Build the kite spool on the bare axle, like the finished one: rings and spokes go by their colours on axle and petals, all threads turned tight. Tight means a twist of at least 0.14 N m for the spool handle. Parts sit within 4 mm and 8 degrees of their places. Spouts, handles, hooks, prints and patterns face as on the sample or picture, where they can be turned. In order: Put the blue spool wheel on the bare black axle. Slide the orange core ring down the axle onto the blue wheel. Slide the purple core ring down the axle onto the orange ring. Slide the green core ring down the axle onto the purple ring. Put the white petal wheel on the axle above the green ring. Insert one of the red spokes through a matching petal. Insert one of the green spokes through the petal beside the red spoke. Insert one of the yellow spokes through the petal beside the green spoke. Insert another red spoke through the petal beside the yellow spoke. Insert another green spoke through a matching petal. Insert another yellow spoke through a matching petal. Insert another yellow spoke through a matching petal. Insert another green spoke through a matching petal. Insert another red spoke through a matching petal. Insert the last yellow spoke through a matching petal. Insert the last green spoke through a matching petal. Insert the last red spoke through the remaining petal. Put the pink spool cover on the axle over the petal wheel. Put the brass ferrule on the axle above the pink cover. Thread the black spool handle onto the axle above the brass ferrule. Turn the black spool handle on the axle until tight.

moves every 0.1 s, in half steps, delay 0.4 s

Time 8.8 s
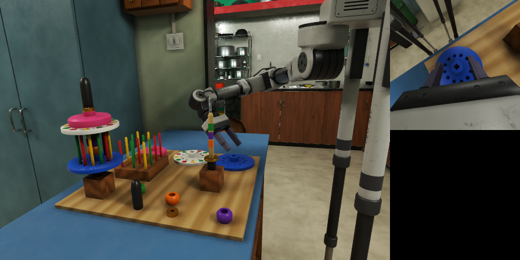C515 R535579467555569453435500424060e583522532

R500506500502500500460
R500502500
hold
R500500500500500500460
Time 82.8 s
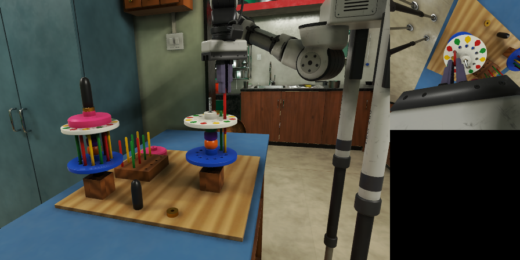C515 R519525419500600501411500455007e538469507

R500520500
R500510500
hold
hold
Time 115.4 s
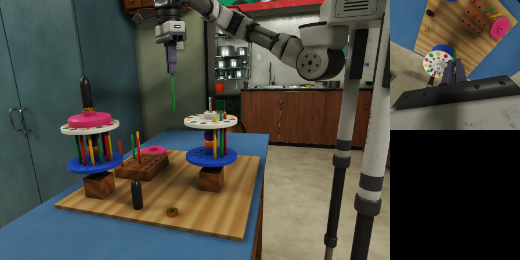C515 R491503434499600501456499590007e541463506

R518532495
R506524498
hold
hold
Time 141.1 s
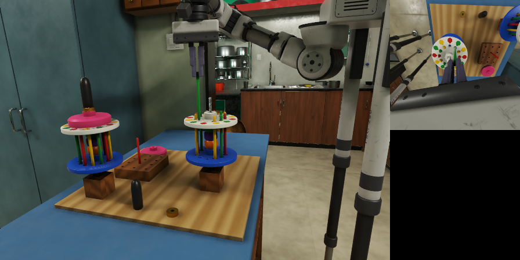C515 R501511416500600501400500506006e533465499

R500582500
R500566500
R500546500
R500532500
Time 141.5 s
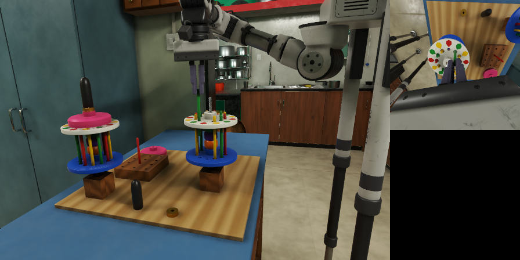C515 R502525416500600501400500506006e531470501

R500522502
R500510500
hold
R500500500
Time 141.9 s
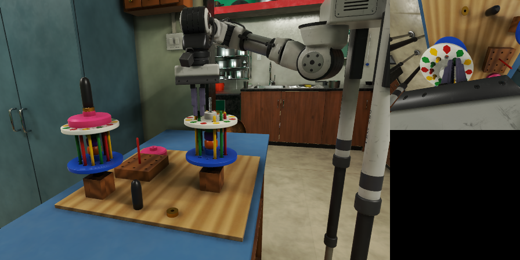C515 R502537416500600501400500506006e530475502

hold
R500500500500500500510
hold
hold
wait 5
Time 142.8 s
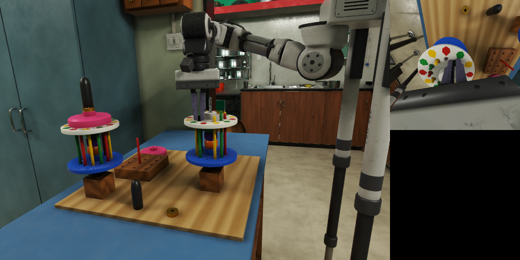C515 R502538416500600501400500506006e530476502

R500496500
R498482502
R492466506500496500507
R479460515500488500500
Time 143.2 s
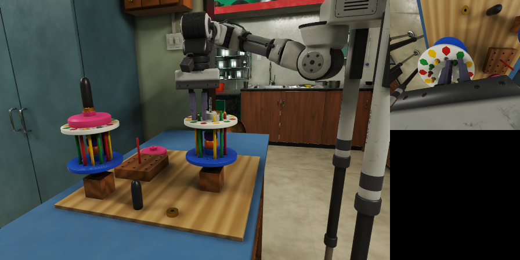C515 R502538416500600501400500506016e530476502

R467466525500482500500
R453482534500474500500
R443496542500466500500
R436508546500464500500
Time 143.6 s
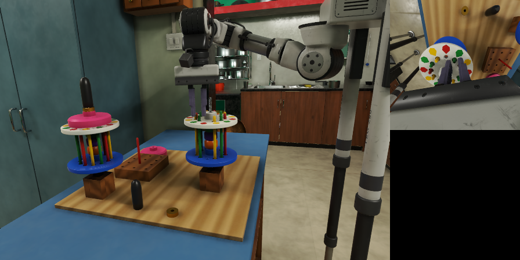C515 R500532418500600501400500502016e531474502

R436518546500464500500
R436526546502464500500
R436532546500464502500
R436534546500462502500
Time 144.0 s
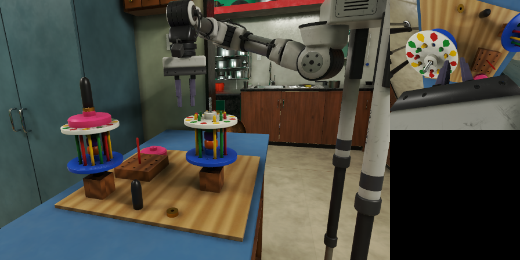C515 R490530425500600501402501483023e532478505

R436536548500462500500
R438536546500464500500
R438536546500464502500
R436534546500464502500
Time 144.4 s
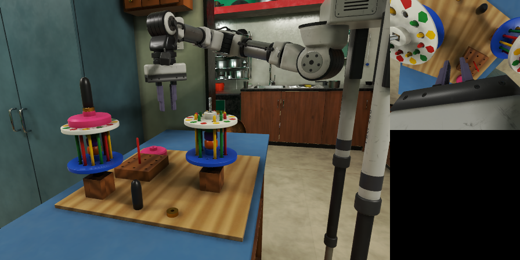C515 R476536435501600501410501457023e531485506

R436536546500464502500
R443542542502466500500
R451548536502470500500
R467546523500480502500
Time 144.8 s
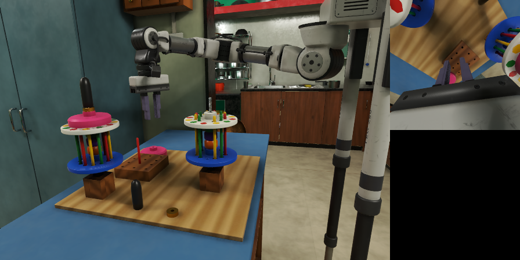C515 R463544445501600501425501434023e529491505

R484538511500490502500
R494522504
hold
hold
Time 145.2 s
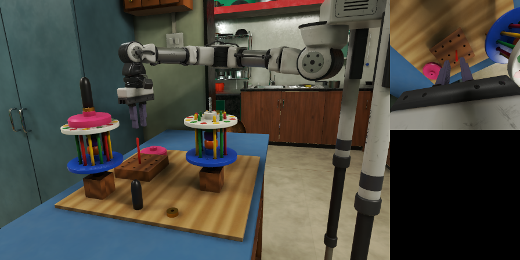C515 R451553454501600502443502418023e526496503

hold
R500512500
R500526500
R500530500
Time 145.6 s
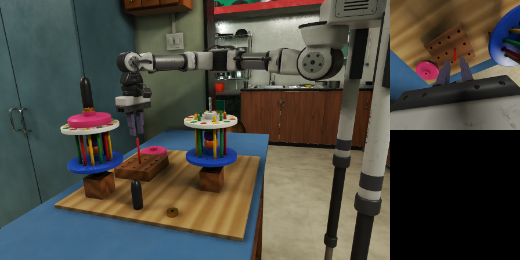C515 R450557454501600502445502417023e526498503

R500524500500500500476
R502514500
R500506500
hold
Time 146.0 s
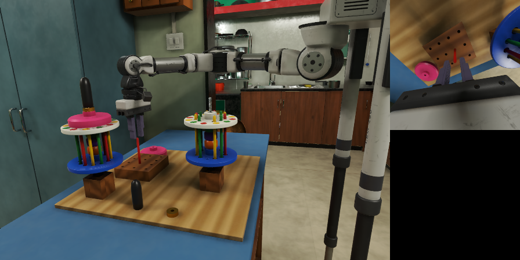C515 R450562455500600502445502417023e525500503

hold
hold
hold
hold
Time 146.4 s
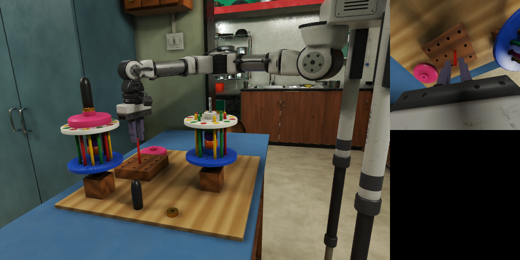C515 R450564454500600502445502417008e525501503

hold
R500480500
R500456500
R500428500
R504408498
R514402488
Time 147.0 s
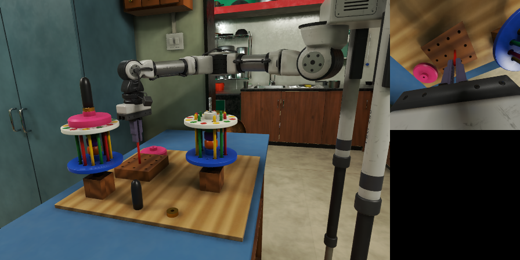C515 R450562455500600502445502417007e526500503

R529406479
R547416466
R560424456
R566428452
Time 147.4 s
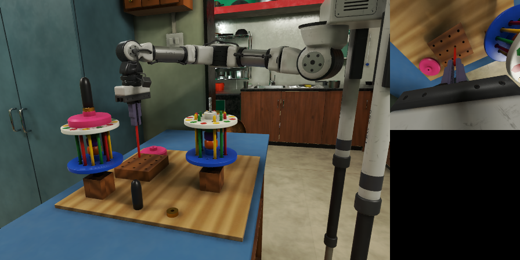C515 R451544454500600502445501417007e526491503

R566430452
R566432452
R566432452
R568430450
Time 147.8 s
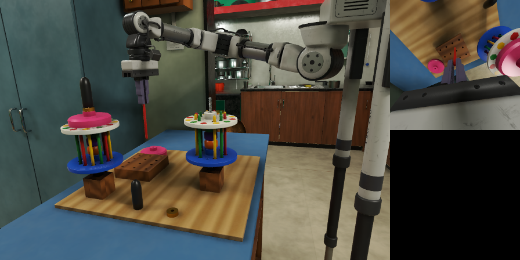C515 R462527445500600502444501417007e529481504

R568432450
R572442446
R576452443
R580468441
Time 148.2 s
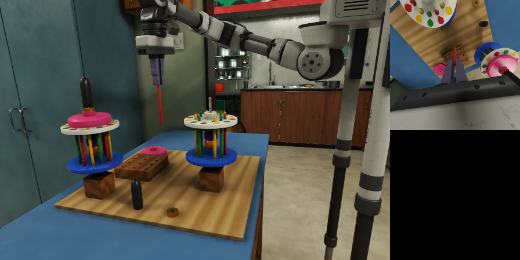C515 R477511435500600502444501417007e532472503

R582486439
R572506446
R555522460
R533532475
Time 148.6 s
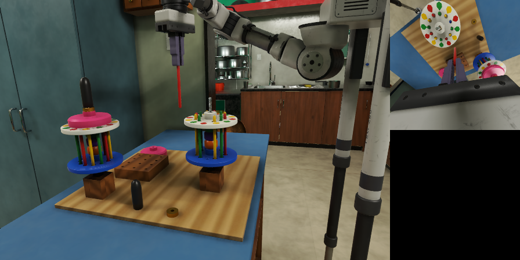C515 R493501422499600502444501417007e533465499

R514534488
R504524496
hold
hold
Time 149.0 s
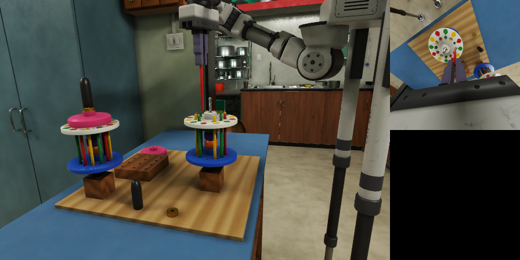C515 R505505413500600501444501417007e532463497

hold
R500510500
R500520502
R500528502
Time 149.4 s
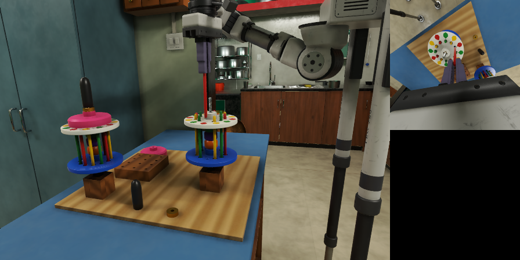C515 R506507413500600501444501417007e532464497

R500534500
R500552500
R500570500
R500580500
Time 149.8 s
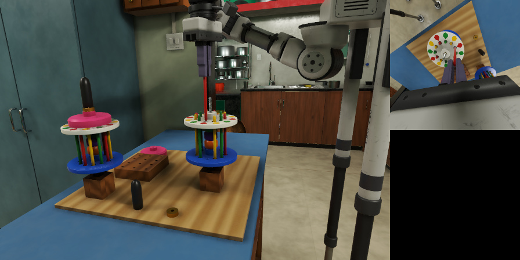C515 R506511413500600501444501417007e531466498

R500582500
R500566500
R500548500
R500532500
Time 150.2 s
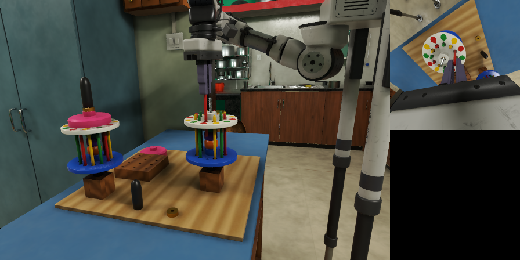C515 R506525413500600501444501417007e530472500

R500522500
hold
R500502500
R500500500
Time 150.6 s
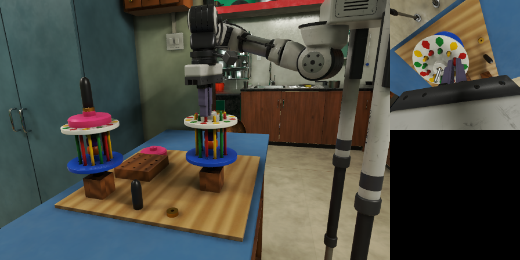C515 R506537413500600501445501417006e528477500

hold
R500500500500500500510
hold
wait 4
R500496500
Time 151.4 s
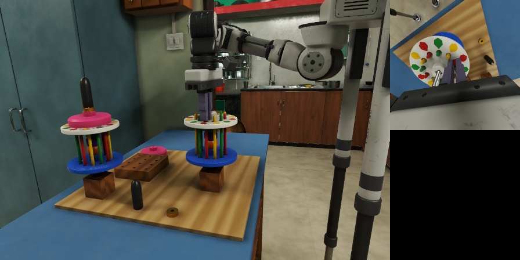C515 R506538413500600501445501417006e528478500

R500480500
R498458504500500500537
R492432514
R483418523
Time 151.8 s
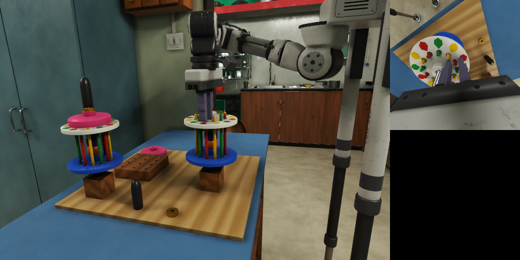C515 R506538413500600501445501417016e528477500

R477436537
R470468553
R460506567
R453534576
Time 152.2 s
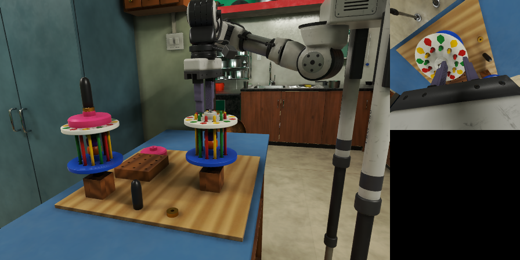C515 R504524416500600501444500417053e531473501

R451550580
R451554580
R453554580
R453554580
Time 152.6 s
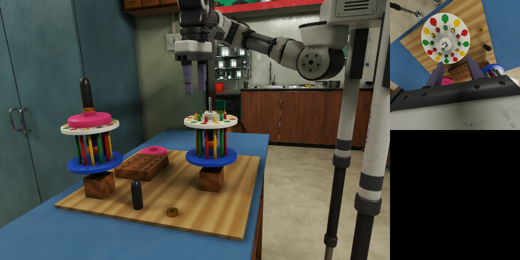C515 R497522427500600501444501417053e537476509

R451556580
R451556578
R453556578
R453554580
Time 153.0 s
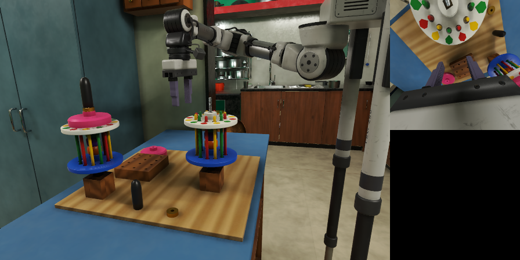C515 R486535447500600501445501417053e542485516

R451554580
R451554580
R453556580
R451554580
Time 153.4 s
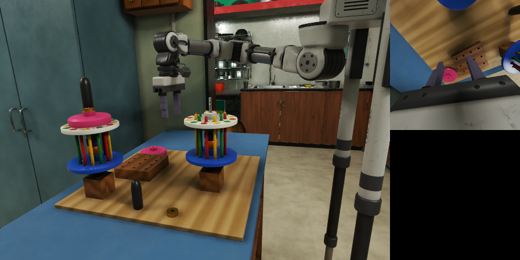C515 R476548464501600501445501417053e546492520

R451554578
R453556578
R456560571
R462562561
